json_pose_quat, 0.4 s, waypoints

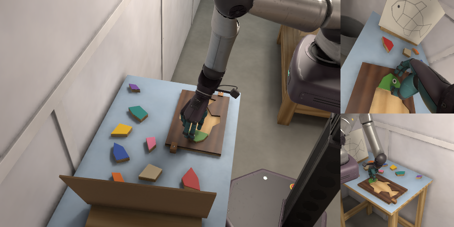R 403 176 51, 0 0 -100, 25 97 0, 38, tips 15 22 124, 24 75 125, 6 75 124, -10 40 64, -21 39 58. Base. Camera 204 923 909, 26 -66 -71, -92 -38 1
{"arm": {"position": [0.403, 0.176, 0.051], "rotation": [0.001, 0.123, 0.992, 0.000], "gripper": 0.038, "thumb": [0.015, 0.022, 0.124], "index": [0.024, 0.075, 0.125], "middle": [0.006, 0.075, 0.124], "ring": [-0.010, 0.040, 0.064], "little": [-0.021, 0.039, 0.058]}, "base": [0.000, 0.000, 0.000]}

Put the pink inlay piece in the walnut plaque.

{"arm": {"position": [0.500, 0.236, 0.072], "rotation": [-0.001, 0.370, 0.929, -0.002], "gripper": 0.046, "thumb": [0.015, 0.016, 0.125], "index": [0.024, 0.077, 0.125], "middle": [0.006, 0.077, 0.125], "ring": [-0.010, 0.040, 0.066], "little": [-0.021, 0.039, 0.059]}}
